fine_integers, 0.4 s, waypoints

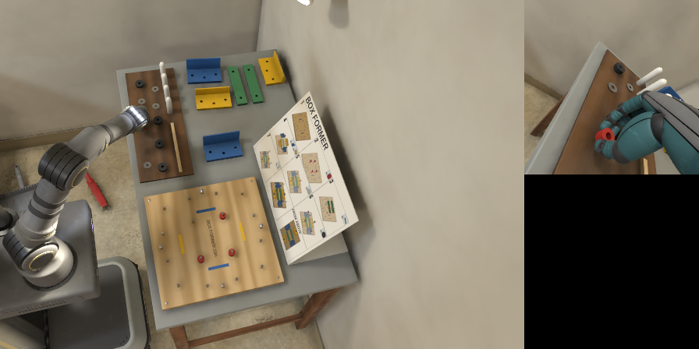R 378 402 31, 0 0 -100, 31 95 0, 12, tips 13 28 104, 20 51 105, 5 53 105. Base. Camera 406 -526 1375, 20 44 -88, 96 -26 9
37791,40230,3104,4962,31018,-55,1186,1329,2753,10405,1971,5132,10497,514,5266,10511,0,0,0

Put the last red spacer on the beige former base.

41268,27138,8198,9180,30034,43,0,1424,3928,10029,1875,4644,10296,503,4535,10286,8,-25,-6
